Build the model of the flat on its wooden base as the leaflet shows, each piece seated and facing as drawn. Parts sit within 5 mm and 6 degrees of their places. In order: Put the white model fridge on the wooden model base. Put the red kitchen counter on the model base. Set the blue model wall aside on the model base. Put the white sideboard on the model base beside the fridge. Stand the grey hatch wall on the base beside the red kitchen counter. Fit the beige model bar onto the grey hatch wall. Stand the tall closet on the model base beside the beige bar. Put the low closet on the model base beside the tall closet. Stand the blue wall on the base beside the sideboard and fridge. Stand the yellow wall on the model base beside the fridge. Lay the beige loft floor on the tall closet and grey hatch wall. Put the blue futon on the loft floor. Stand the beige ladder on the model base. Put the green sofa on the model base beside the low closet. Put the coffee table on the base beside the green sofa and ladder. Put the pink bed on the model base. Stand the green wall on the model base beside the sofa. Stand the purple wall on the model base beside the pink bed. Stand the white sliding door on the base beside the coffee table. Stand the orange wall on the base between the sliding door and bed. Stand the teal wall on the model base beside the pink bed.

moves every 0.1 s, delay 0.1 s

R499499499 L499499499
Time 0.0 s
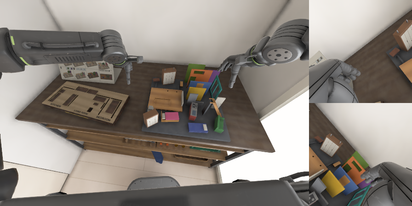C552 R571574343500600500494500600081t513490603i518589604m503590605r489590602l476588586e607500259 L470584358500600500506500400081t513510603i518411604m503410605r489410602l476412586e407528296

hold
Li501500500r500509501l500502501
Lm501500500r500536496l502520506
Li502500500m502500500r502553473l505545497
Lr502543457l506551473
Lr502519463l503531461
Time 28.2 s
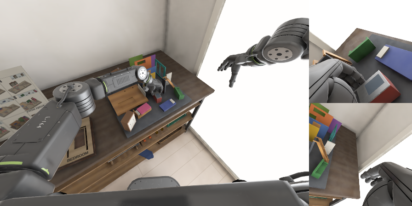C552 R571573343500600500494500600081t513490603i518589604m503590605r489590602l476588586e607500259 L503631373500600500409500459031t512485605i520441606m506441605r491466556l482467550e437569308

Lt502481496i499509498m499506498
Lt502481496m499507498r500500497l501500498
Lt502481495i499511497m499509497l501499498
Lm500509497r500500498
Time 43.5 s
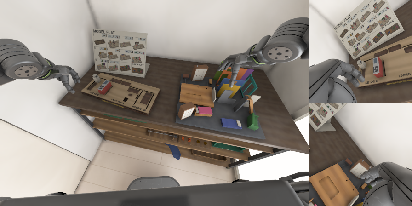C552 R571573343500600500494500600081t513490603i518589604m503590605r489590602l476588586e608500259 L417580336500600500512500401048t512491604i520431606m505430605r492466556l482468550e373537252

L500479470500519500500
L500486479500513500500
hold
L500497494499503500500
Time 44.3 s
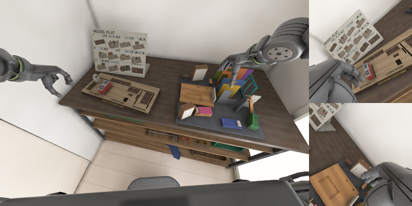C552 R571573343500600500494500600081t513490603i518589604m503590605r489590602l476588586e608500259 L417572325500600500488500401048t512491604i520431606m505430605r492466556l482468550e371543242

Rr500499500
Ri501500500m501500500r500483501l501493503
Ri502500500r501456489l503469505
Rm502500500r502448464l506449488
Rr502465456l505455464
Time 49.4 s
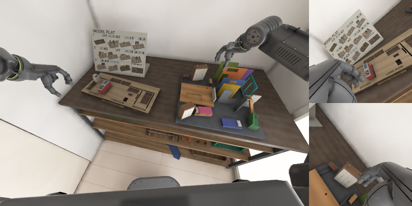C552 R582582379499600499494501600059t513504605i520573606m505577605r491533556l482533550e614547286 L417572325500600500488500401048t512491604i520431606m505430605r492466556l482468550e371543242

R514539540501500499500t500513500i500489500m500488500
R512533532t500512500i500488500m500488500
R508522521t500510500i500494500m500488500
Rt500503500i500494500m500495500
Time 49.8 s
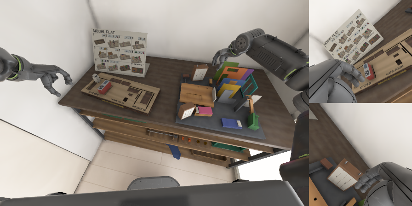C552 R586594391500600499494501600029t513518605i520559606m505562605r491533556l482533550e606552294 L417572325500600500488500401048t512491604i520431606m505430605r492466556l482468550e371543242

Rt500503500m500495500
Rt500502499m500498499
Rt501513497i499493498m500493498r500501498l501500499
Rt500501500i500498500m500499500r500501500l501500500
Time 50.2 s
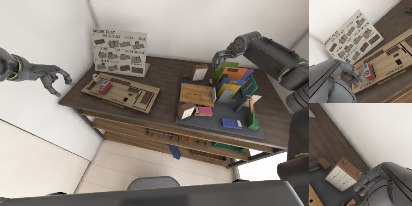C552 R587596393500600500494500600020t513523604i520555606m505555605r491533556l482533550e604553296 L417572325500600500488500401048t512491604i520431606m505430605r492466556l482468550e371543242

Rt501509498i500495499m500495499r500501499l501500499 B501500499
Rt499496501i501503501m500502501r500500501l500500501 B506502490
B516506473
B526510456
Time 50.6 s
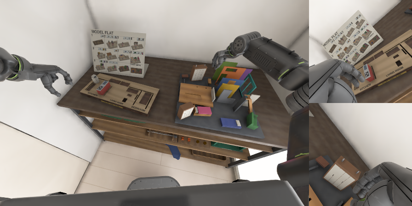C552 R587596393500600500494500600012t513528603i520552605m505553605r492534555l482533550e604553298 L417572326500600500488500401048t512491604i520431606m505430605r492466556l482468550e371543241

B534512444
B537513438
B536512440
B530510450
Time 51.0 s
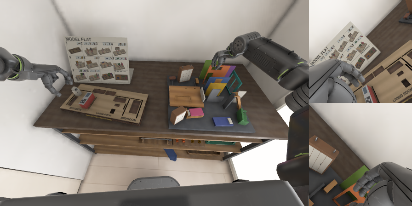C552 R587597393500600499494501600018t512524604i520554606m505554605r492534556l482533550e604553297 L417572326500600499488499401048t512491604i520431606m505430605r492466556l482468550e372543237

B520507466
B508503485
hold
hold
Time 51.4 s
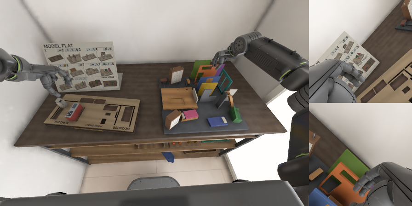C552 R587596392500600500494500600018t512524604i520554606m505554605r492534556l482533550e605553294 L417572324500600499488499401048t512491604i520431606m505430605r492466556l482468550e371543240

hold
hold
hold
hold
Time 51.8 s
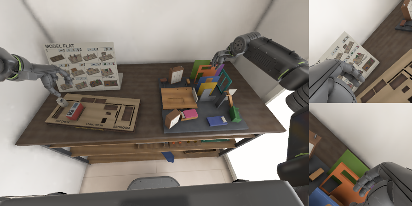C552 R587596393500600500494500600018t512524604i520554606m505554605r492534556l482533550e604553296 L417572325500600499488499401048t512491604i520431606m505430605r492466556l482468550e371543242

hold
R500509497
R500520498
R501528498
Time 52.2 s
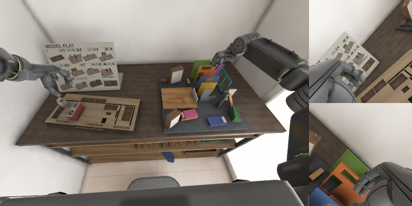C552 R587597393500600500494500600018t512524604i520554606m505554605r492534556l482533550e604553296 L417572325500600500488500401048t512491604i520431606m505430605r492466556l482468550e371543242

R501528498
R501520498
R501511498
hold
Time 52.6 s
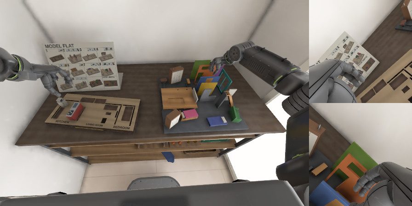C552 R587606392500600500494500600018t512524604i520554606m505554605r492534556l482533550e604557296 L417572325500600499488500401048t512491604i520431606m505430605r492466556l482468550e371543242

hold
hold
hold
R500509499
R500519499
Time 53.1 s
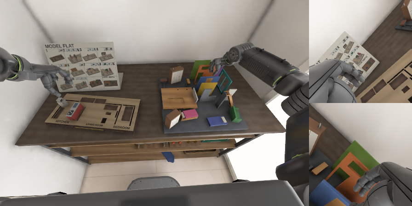C552 R587606393500600500494500600018t512524604i520554606m505554605r492534556l482533550e604557296 L417572325500600500488500401048t512491604i520431606m505430605r492466556l482468550e371543242

R500527499
R500528499
R500521499
hold
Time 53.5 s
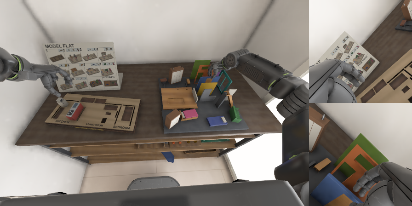C552 R587614393500600500494500600018t512524604i520554606m505554605r492534556l482533550e603560296 L417572325500600500488500401048t512491604i520431606m505430605r492466556l482468550e371543242

R499504498
Rt500502500i500496500m500497500
Rt500504500i500494500m500495500
Rt500504500i500493499m500495500
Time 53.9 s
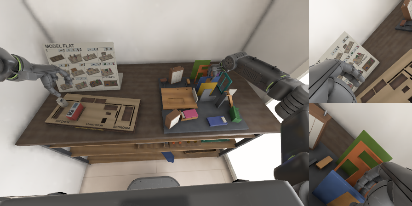C552 R587616392500600500494500600015t512525604i520552606m505553605r492534556l482533550e603562296 L417572325500600500488500401048t512491604i520431606m505430605r492466556l482468550e371543242

Rt500504500i500493499m500495500
Rt500504500i500494500m500495500
Rt500504500m500495500
Rt500499500i499500500m500495500
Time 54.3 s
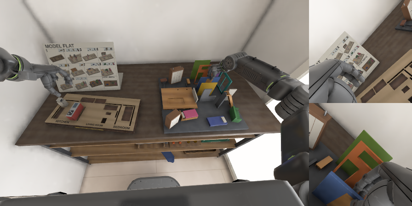C552 R587616392500600500494500600004t512529604i521546606m505547605r492534556l482533550e603562296 L417572325500600500488500401048t512491604i520431606m505430605r492466556l482468550e371543242

Rt501507498i498495498m500497498
Rt502520492i497490495m499493495r500500498l500500498
Rt504531484i496485493m499488492l501500498
Rt504531483i496484492m498487492r500500497
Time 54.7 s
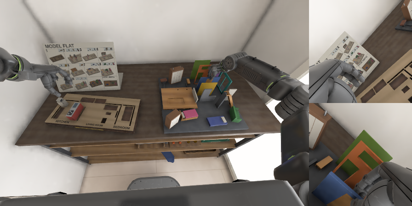C552 R587616392500600500494500600001t512530604i520544605m505544604r492534555l482533549e603562296 L417572325500600500488500401048t512491604i520431606m505430605r492466556l482468550e371543242

Rt504531483m500487492l501501498
R500499499r500500498
Ri494484492r500500498l500500498
Rr500500498l500500498
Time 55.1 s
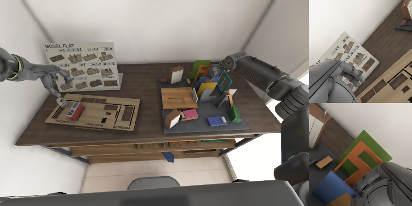C552 R587616392500600500494500600000t513531604i521544605m505544604r492534552l483534547e603562296 L417572325500600500488500401048t512491604i520431606m505430605r492466556l482468550e371543242

hold
Rr500500498l500500498
R500498499
R500490499t503530484r500501498l500501498
R500479498
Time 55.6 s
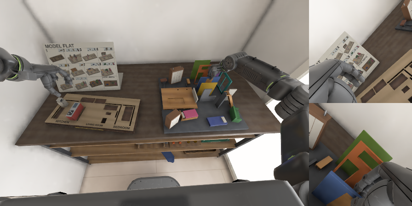C552 R587616393500600500494500600000t513531604i520544605m505544604r492534549l482533544e603562296 L417572325500600500488500401048t512491604i520431606m505430605r492466556l482468550e371543242

R497462497501499500500
R492449494500497500500e506478497
R482439490500494501500m499487493r500501499l500501499e507473496
R473436486500491501500e506475496
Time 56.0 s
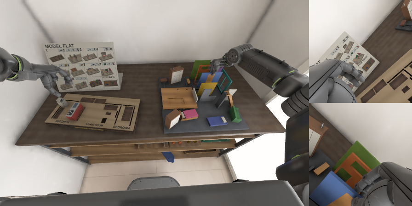C552 R586605392500600500492500600000t513531604i520544605m505544604r492535548l482534543e605558295 L417572325500600500488500401048t512491604i520431606m505430605r492466556l482468550e371543242

R466434483500488501500e505477497
R462436481500487501500e501478500
R455446477500484501500e500482500
R448460474500482501500e499487501
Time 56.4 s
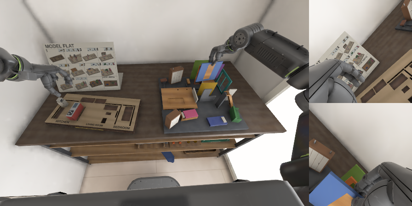C552 R576585387499600501481499598000t512532604i520544605m506545605r492535547l482535542e607550294 L417572325500600499488500401048t512491604i520431606m505430605r492466556l482468550e371543242

R440478470500479501500e498494502
R435492468499477502500e496498504
R432504467499476502500
R431509466499476502500
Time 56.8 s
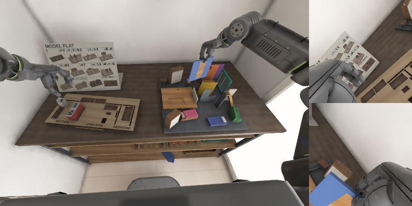C552 R558578379498600501460499592000t512532604i520544605m506545605r492535547l482535542e607547294 L417572325500600499488500401048t512491604i520431606m505430605r492466556l482468550e371543242

R430512466500476502500
R430513466500476502500
R430515466499476502500
R430516466499476502500
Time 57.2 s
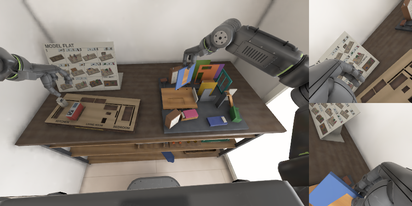C552 R536582369497600500439498579000t512532604i520544605m506545605r492535547l482535542e604549297 L417572325500600499488500401048t512491604i520431606m505430605r492466556l482468550e371543242

R431517466499476502500e476508519
R431518466499476502500e474508519
R432517466499476502500
R432518466499476502500
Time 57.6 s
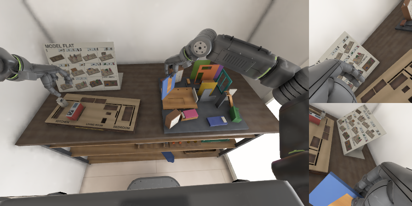C552 R515587359496600498421498561000t512532604i520544605m506545605r492535547l482535542e597552302 L417572325500600500488500401048t512491604i520431606m505430605r492466556l482468550e371543242

R432518466499476502500
R432517467499477502500
R432517467499477502500e453514520
R433517467499477502500e451512518
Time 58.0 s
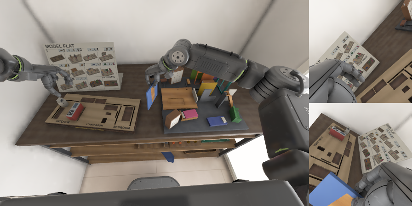C552 R494593349495600496408497539000t512532604i520544605m506545605r492535547l482535542e586556309 L417572325500600500488500401048t512491604i520431606m505430605r492466556l482468550e371543242

R436518468500478502500t504529484m498486491r499501499e451513515
R441520470500480502500e451514512
R456525477500484502500
R472528484
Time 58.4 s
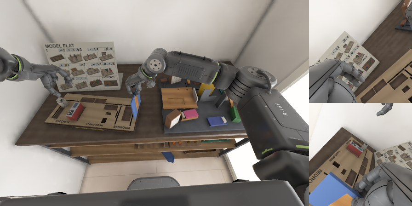C552 R474599340495600494402496517000t512532604i520544605m506545605r491536547l482535542e571559314 L417572325500600500488500401048t512491604i520431606m505430605r492466556l482468550e371543242

R487523491500495501500
hold
R499505498
hold
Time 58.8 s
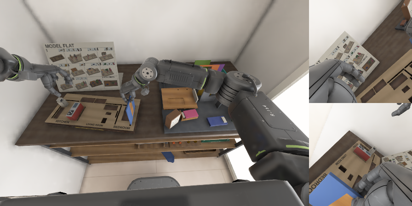C552 R469606337495600493401495511000t512532604i520544605m506545605r491536547l482535542e565564315 L417572325500600500488500401048t512491604i520431606m505430605r492466556l482468550e371543242

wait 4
R502499499
hold
R502499499
R502499499
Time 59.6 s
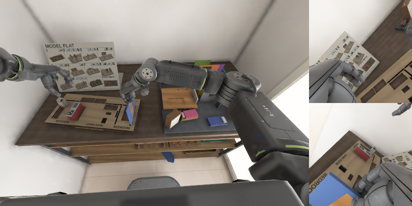C552 R469606337495600494401495511000t512532604i520544605m506545605r491536547l482535542e565564315 L417572325500600500488500401048t512491604i520431606m505430605r492466556l482468550e371543242

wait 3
R501500499500502501500
R500501500501504502500
R500502500501506502500
R499502500501506502500
